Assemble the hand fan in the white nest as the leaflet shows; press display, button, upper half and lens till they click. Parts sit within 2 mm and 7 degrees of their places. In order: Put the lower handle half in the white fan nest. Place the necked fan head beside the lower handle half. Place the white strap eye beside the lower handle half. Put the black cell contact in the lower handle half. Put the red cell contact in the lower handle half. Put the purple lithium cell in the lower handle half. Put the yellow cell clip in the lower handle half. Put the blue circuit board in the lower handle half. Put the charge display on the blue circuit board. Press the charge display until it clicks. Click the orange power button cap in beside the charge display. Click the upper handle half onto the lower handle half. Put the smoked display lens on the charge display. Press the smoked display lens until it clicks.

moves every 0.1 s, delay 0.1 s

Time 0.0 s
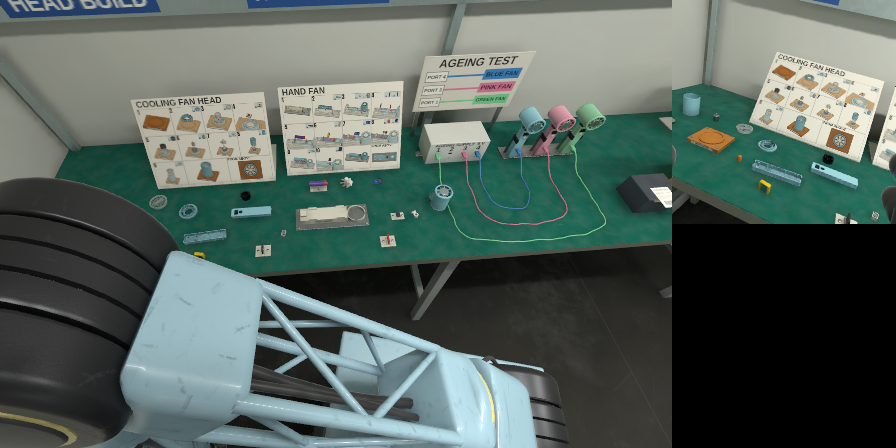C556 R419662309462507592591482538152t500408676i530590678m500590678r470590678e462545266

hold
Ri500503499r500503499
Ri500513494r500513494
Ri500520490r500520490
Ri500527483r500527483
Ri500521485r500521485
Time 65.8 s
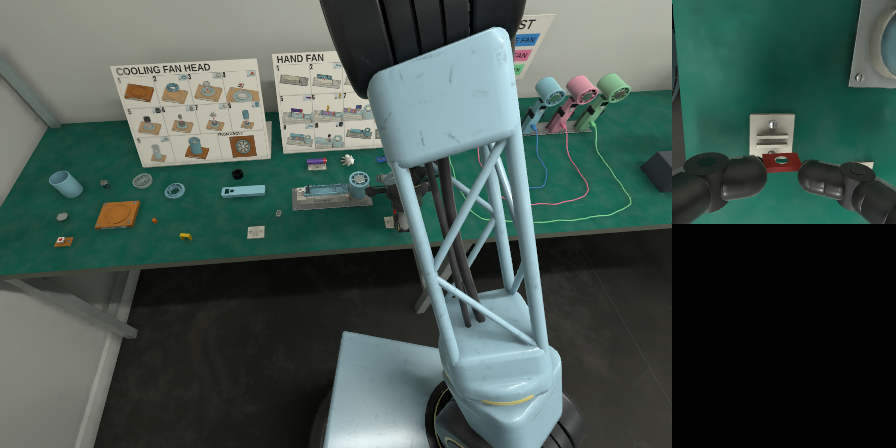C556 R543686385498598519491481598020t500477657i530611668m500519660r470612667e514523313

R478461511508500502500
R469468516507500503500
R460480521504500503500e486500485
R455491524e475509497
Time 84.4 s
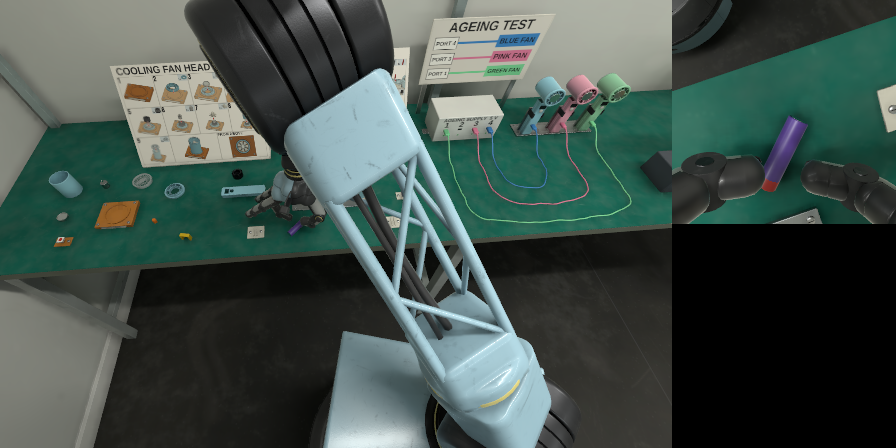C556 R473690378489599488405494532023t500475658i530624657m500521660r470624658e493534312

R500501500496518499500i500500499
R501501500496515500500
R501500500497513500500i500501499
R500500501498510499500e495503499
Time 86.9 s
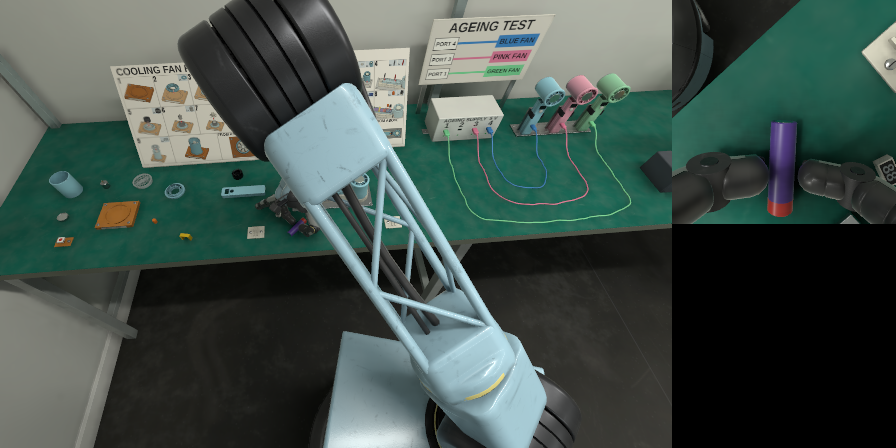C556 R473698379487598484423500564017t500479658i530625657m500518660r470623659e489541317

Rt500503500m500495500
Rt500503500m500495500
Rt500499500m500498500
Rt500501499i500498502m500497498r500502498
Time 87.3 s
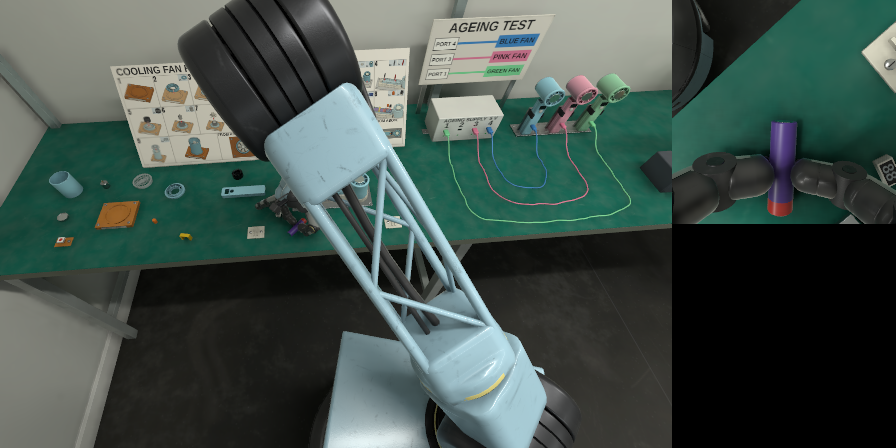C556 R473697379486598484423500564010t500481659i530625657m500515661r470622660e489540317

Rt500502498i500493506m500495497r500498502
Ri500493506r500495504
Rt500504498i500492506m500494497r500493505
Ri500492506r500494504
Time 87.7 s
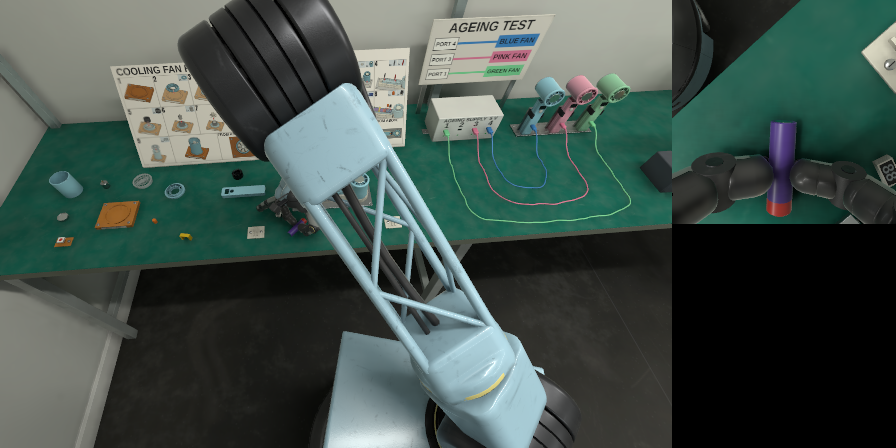C556 R473697379486598484423500564010t500481658i530618663m500514661r470616664e489540317

Ri500492506r500496503
Ri500492505r500497502
R501500499i500492505
R501498499
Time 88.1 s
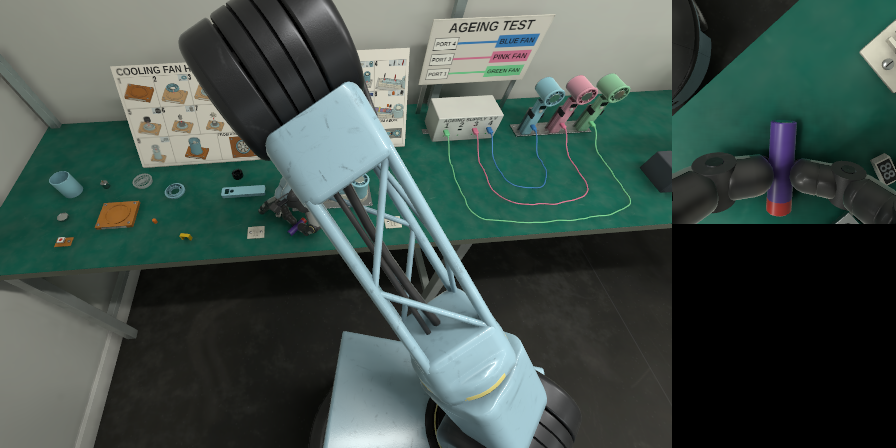C556 R473697379486598485423499564010t500481658i530608669m500514661r470613667e489540316

R501494499i500494503e498499495
R500489500500500500500e499496492
R500486500502502500500i500496502
R501486500506504500500
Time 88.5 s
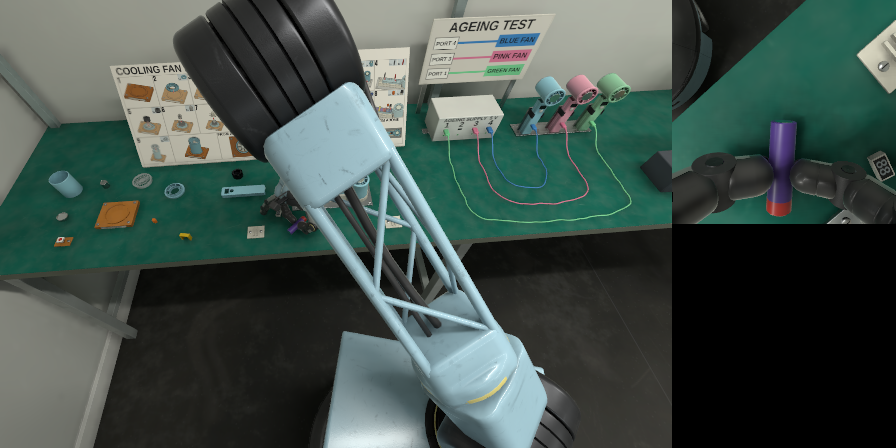C556 R473693379486598486424498565010t500481658i530601673m500514661r470607671e489538313

R501486499510507501500
R501484499513509501500
R502480501514511502500
R503479503515511502500
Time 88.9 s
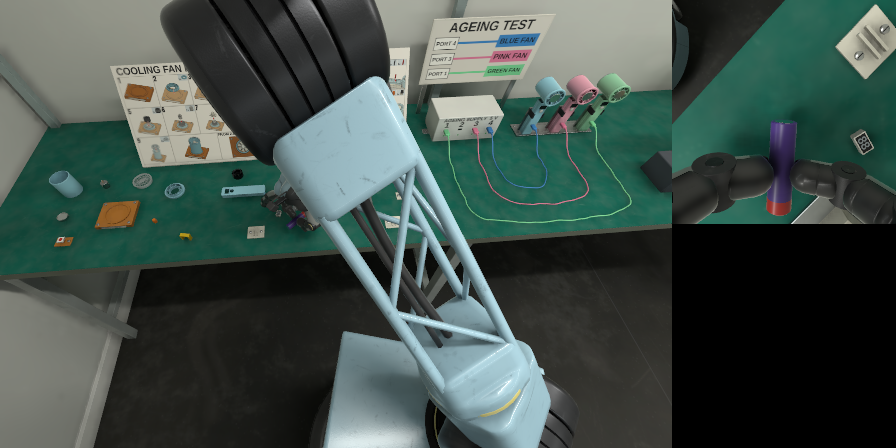C556 R474688380484599501430488571010t500481658i530600674m500514661r470606671e492532307

R506478507514513503500
R509478513512515503500
R513480520507517503500e506491488
R517485528502518503500e497500498
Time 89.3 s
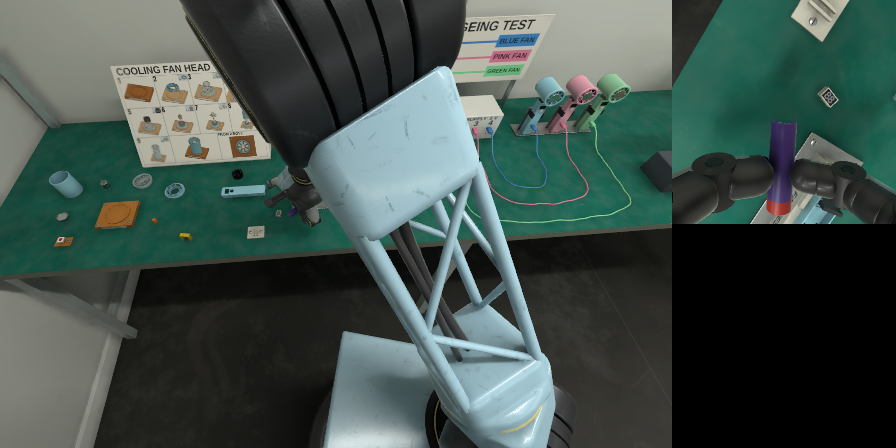C556 R476679384482596522446472579010t500481658i530600674m500514661r470606671e499523298

R519491532498518503500e492507508
R520497534496518503500e490513516
R518500531492516503500e489517522
R516502528488514504500e490521528
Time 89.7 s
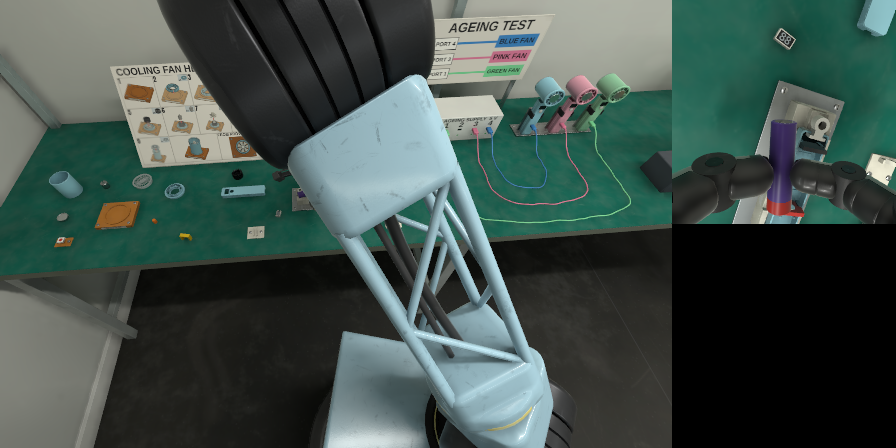C556 R484676397484596523469473591010t500481658i530600674m500514661r470606671e497525300

R514503525486512504500
R513506521486510504500
R510507516488508503500
R507508511490506503500
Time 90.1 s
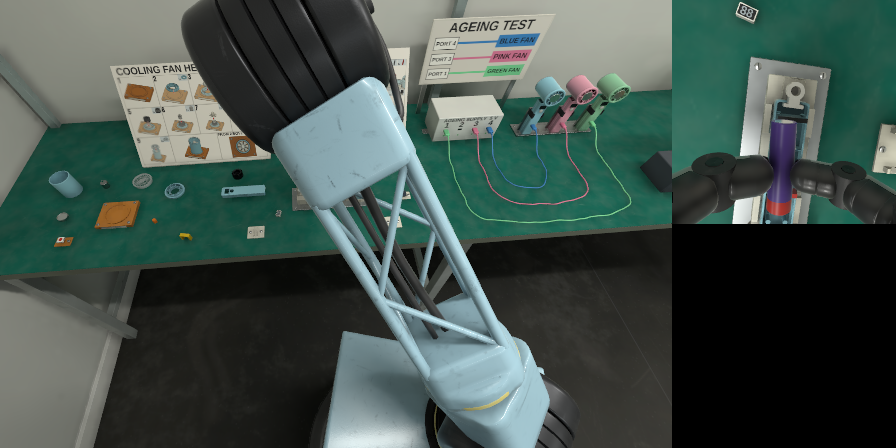C556 R489678406481598507485490598010t500481658i530600674m500514661r470606671e493534312

R504509507493504503500
R502510503496503502500
R501509501
R499506499
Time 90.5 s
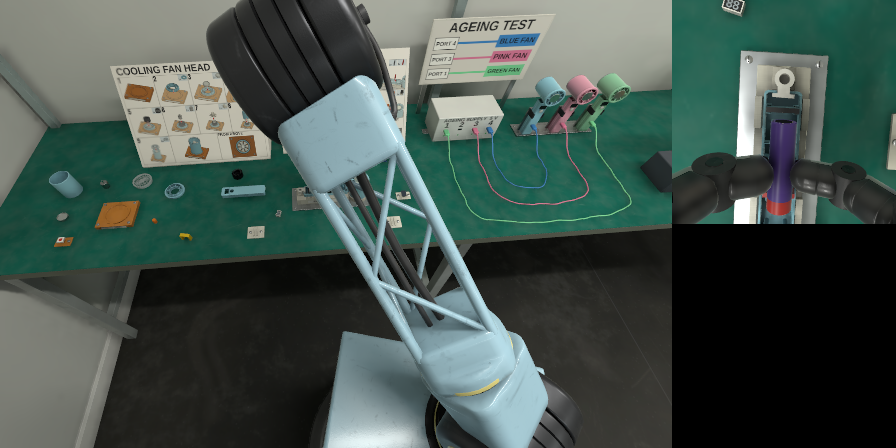C557 R490682408479598499491499600010t500481658i530600674m500514661r470606671e493540320

hold
R501501500
hold
hold
R499502500500500497500
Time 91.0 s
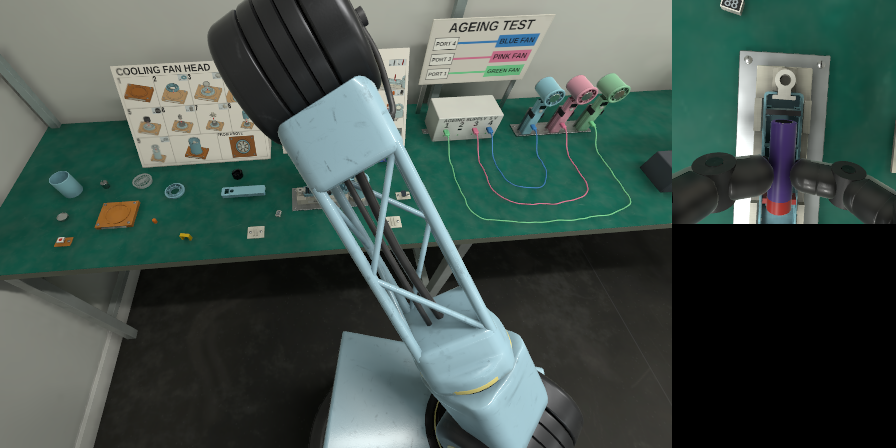C556 R490683408478598499491499600010t500481658i530600674m500514661r470606671e493540321

R498503500500499495500
R498505499500499496500
R500506499
R501506500
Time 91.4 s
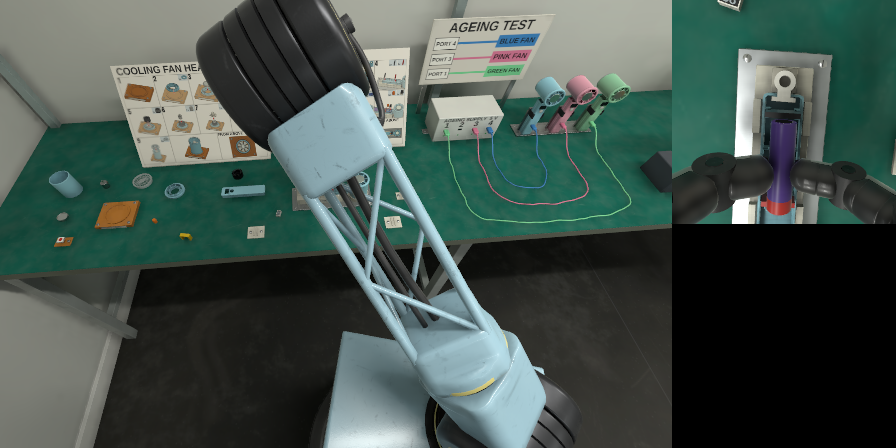C556 R490685408483599499490499600010t500481658i530600674m500514661r470606671e491542321

R500506500
R500506500
R501506500e495505502
R500505500e495505501
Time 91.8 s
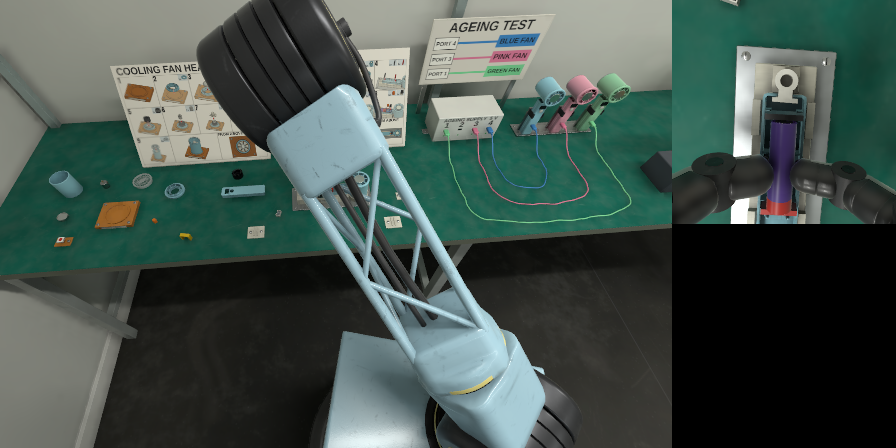C556 R490687408483599499490499600010t500481658i530600674m500514661r470606671e490543322

R499504500e497503501
R500503500
hold
R500501499
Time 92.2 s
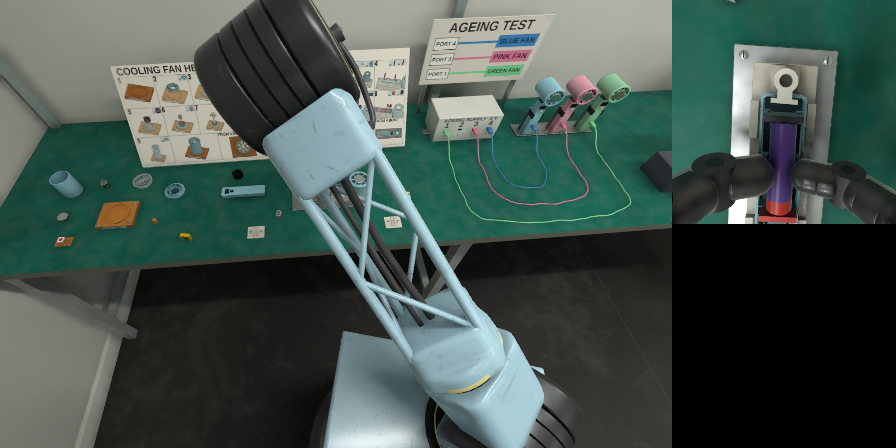C556 R490689408483599499490499600010t500481658i530600674m500514661r470606671e489545322

hold
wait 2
Rt500502499m500497498r500502499
Rt500500501m500499500r500501500
Rt500499500m500501500
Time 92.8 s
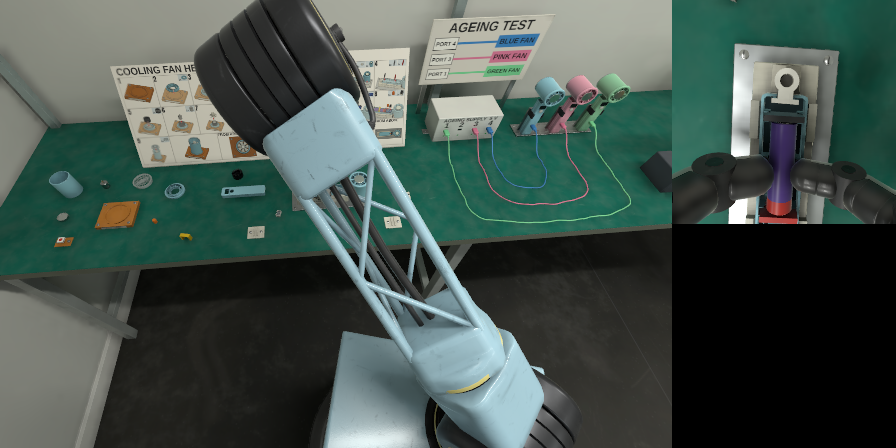C556 R490689408483599499490499600010t500481658i530600674m500514661r470606672e489545322

hold
Rt500498500m500502500r500499501
Rt500497500i500502499m500503500r500501499
Rt500495500m500505500r500500501
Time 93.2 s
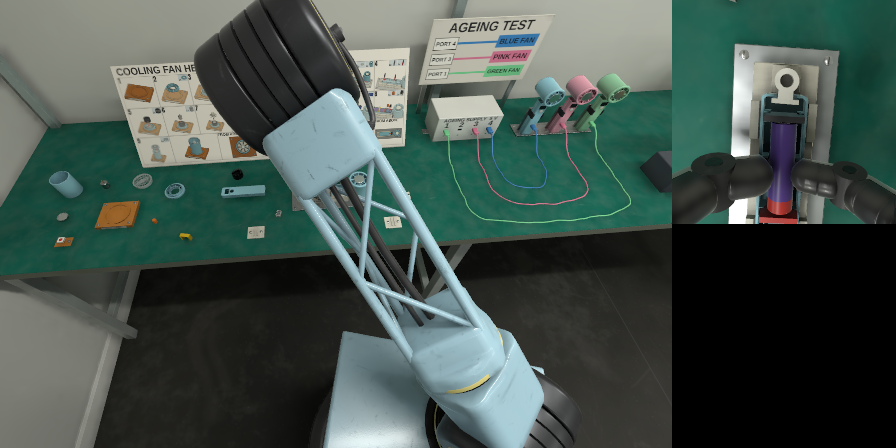C556 R490689408483599499490499600011t500480658i530600674m500515660r470607671e489545322

Rt500495500m500505500
hold
Rr500501500
hold
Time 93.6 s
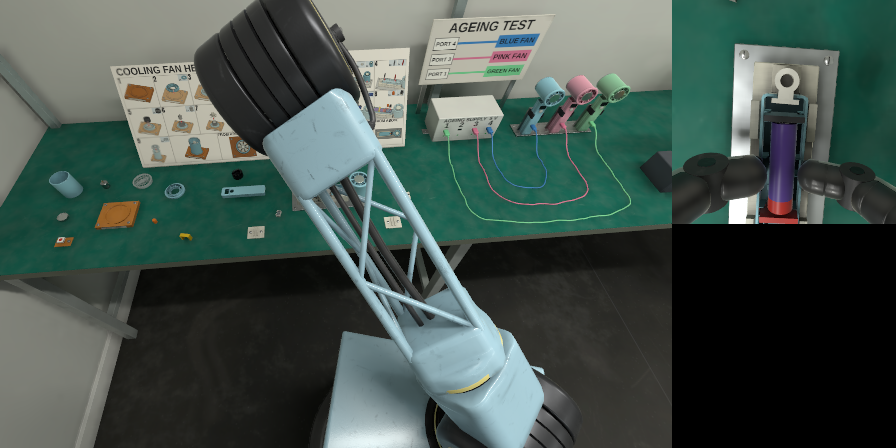C556 R490689408483599499490499600020t500476658i530602673m500520660r470605672e489545322

Rt500499501
Rt500502500i500523484m500499499r500518486
Rt500504499i500519488m500496498r500513490
Ri500508494m500497499r500505496
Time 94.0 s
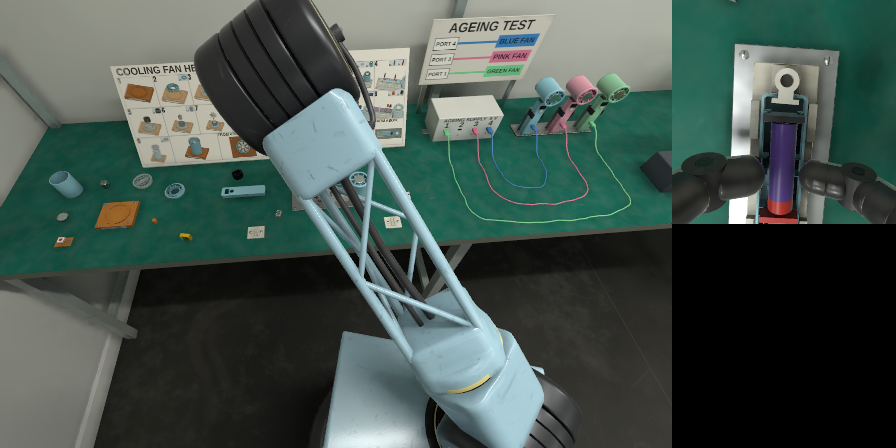C556 R490689408483599499490499600021t500475658i530608670m500520660r470611668e489545322

Ri500497502
R501495500t500499500i500499501m500502500r500499500
R500489500501501500500t500496501i500505496m500506501r500504496
R499482499502505499500t500494501i500508494m500508501r500508494
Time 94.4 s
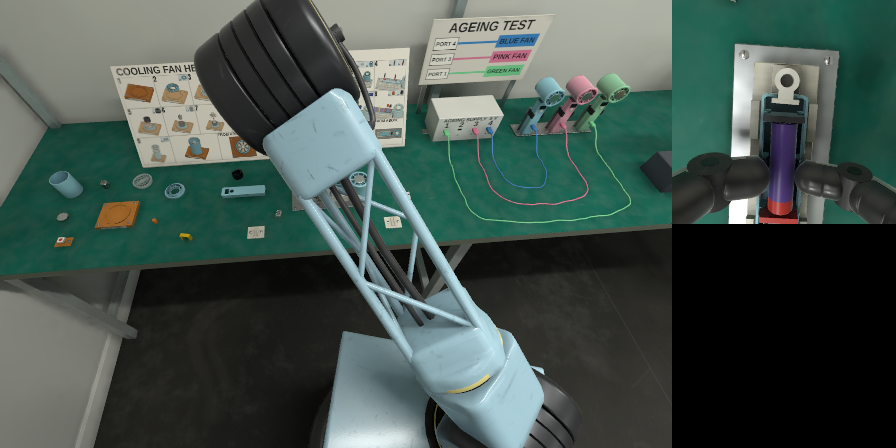C556 R490689408483599499490499600016t500478657i530617664m500518659r470617663e489544322

R496479498504508499500r500506496
R491475495507512499500r500503497
R485474492508514500500t500498500
R476477488508516501500r500501499e488485460
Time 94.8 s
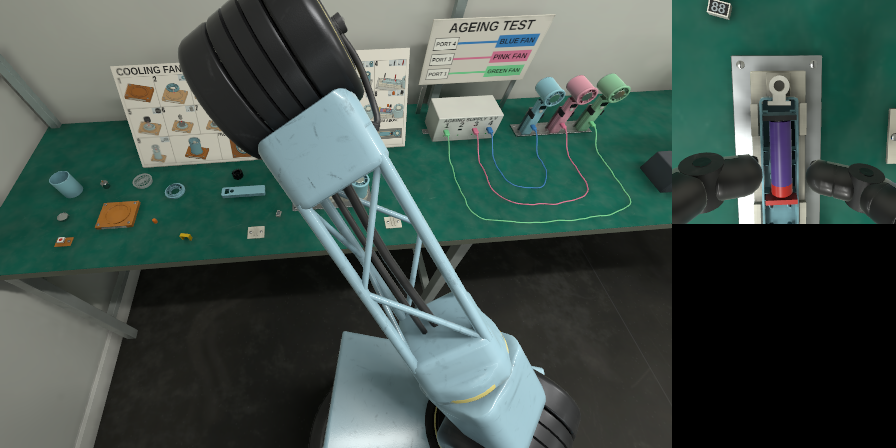C557 R489681407484599506501494600029t500473658i530624658m500525660r470624658e489539314

R469483487507517502500
R464491485506518503500
R462495484506518505500
R462499483504518507500
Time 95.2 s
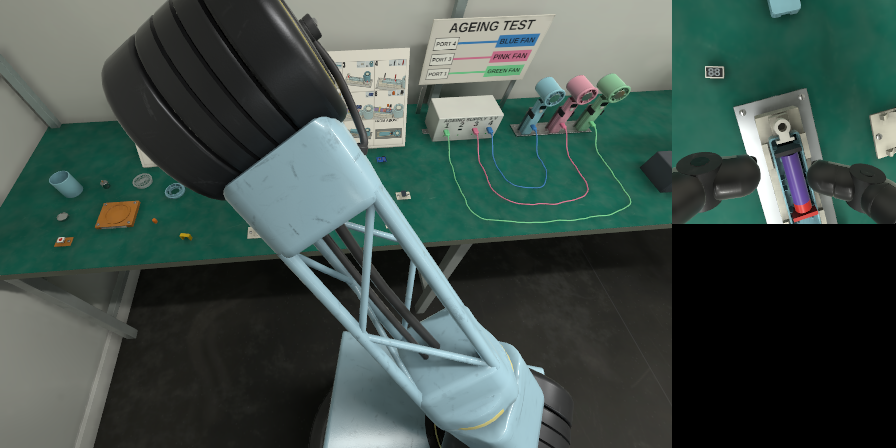C556 R477673403484597520525484596030t500472658i530624657m500525660r470625656e484533299

R461500483503517508500e488500475
R461500484500517508500
R460500484498517508500
R459500484496517508500
